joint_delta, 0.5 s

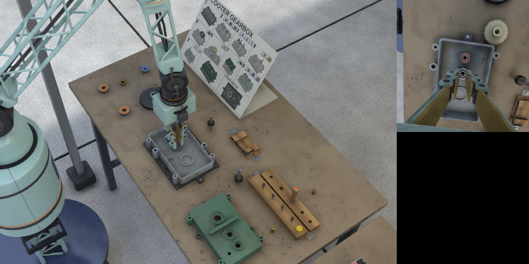R joints 21 39 134 0 8 69, 540 -195 62, 0 0 -100, 100 0 0, 16. Torso joints 155. Camera 6 -1146 1547, 33 50 -80, 84 -55 0

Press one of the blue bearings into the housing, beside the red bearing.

R500523501501477500500
